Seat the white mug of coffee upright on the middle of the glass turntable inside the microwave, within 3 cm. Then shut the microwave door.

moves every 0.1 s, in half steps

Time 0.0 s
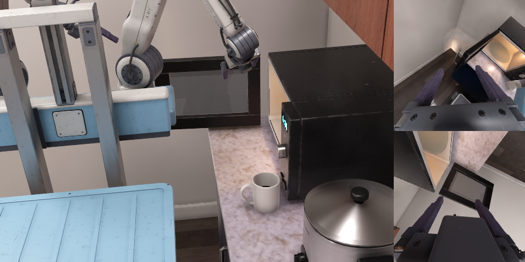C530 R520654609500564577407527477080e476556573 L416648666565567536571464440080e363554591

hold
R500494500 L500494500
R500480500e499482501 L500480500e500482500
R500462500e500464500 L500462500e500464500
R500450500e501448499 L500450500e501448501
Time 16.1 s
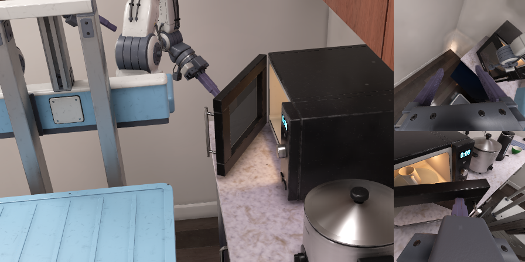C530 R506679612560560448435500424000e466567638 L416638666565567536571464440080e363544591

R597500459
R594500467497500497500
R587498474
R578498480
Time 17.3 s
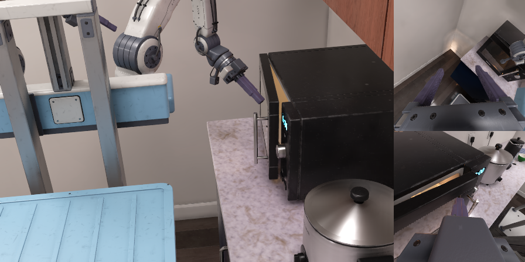C530 R537679603562558447435500424000e490569628 L416638666565567536571464440080e363544591

hold
hold
R510498499
R521498499
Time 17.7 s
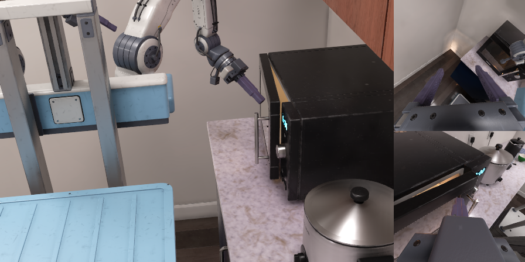C530 R537679603562558447435500424000e490570628 L416638666565567536571464440080e363544591

R527498499
R527500499
R525500500
R525500500499500499500
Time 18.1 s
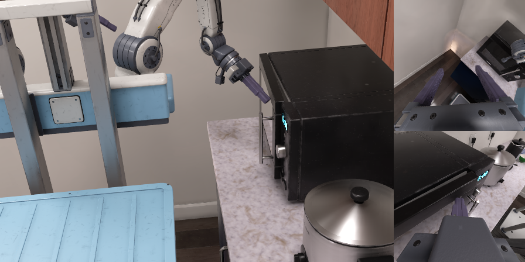C530 R541679603562558447435500424000e492570626 L416638666565567536571464440080e363544591

R527500502
R530500502499498499500
R535500502500494497500
R540500503500492497500
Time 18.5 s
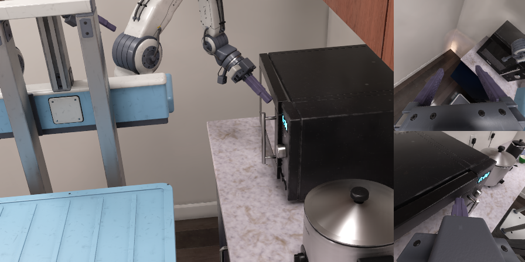C530 R543679603561558446435499424000e493570626 L415638666565567536571464440080e363544591

R537500503500492497500
L503500500
hold
hold
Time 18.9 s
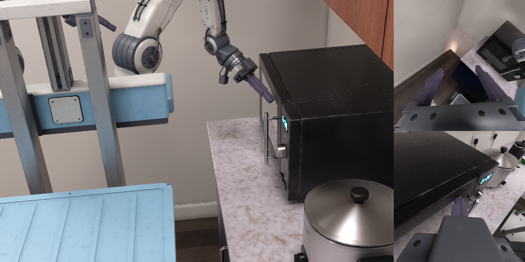C530 R545679603562558448436499423000e494570625 L415638666565567536571464440080e363544591

hold
R499496504
R474490508
R445474521
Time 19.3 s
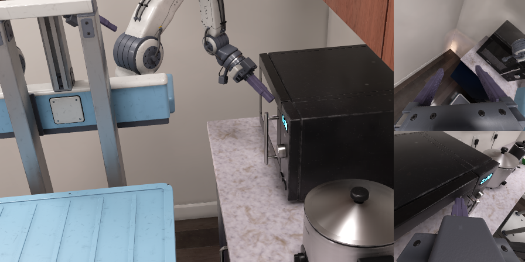C530 R543678604563558448437500423000e493570625 L416638666565567536571464439080e363544591

R415460530501498499540
R406450538501500499540 L499500499
R412448544500500500540
R426452542500500500540
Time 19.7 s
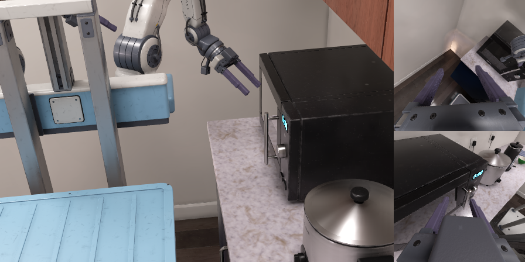C530 R531671609564557449437501422052e481564627 L416638666565567536571464440080e363544591

R440458536
R463472522
R480486511
hold
